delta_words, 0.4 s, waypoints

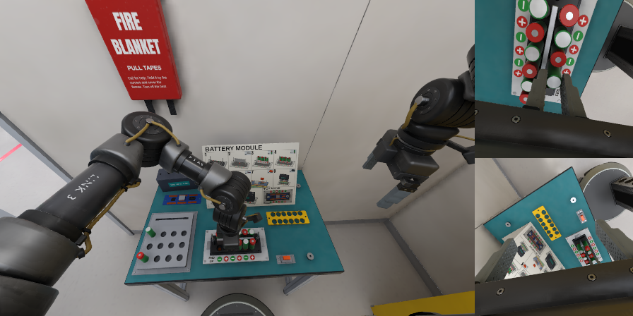R 344 336 253, 0 100 0, -25 0 -97, 110. L -20 629 216, 0 100 0, 4 0 -100, 20. Base. Head -2 45. Camera 711, 0 70 71, 100 0 0

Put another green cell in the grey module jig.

R right 0 L left 1 down 9 tipaway 0 close 10 B500500500
